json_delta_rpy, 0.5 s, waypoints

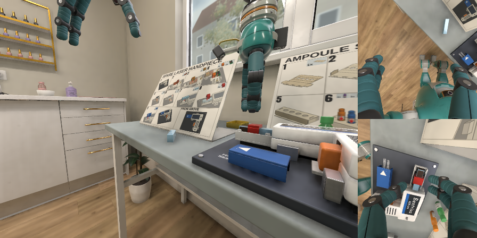R 441 -101 98, -1 0 -100, 94 -35 -1, 41, tips 0 -29 145, 12 29 147, -12 28 147. L 407 205 241, 0 0 -100, 0 -100 0, 126, tips 0 75 145, 12 -74 147, -12 -74 147. Base. Camera 175 13 97, 98 14 -12, 14 -99 0

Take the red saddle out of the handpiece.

{"right": {"position": {"x": 3.4, "y": -1.2, "z": -5.3}, "rotation": {"roll": 0.0, "pitch": -0.2, "yaw": 0.2}, "thumb": {"thumb_x": 0.0, "thumb_y": 0.4, "thumb_z": 0.1}, "index": {"index_x": 0.0, "index_y": -0.8, "index_z": -0.1}, "middle": {"middle_x": 0.0, "middle_y": -0.8, "middle_z": -0.1}}, "left": {"position": {"x": -0.7, "y": -0.2, "z": 0.0}}, "base": {"forward": -0.1, "left": 0.2, "turn_left": 0.0}}
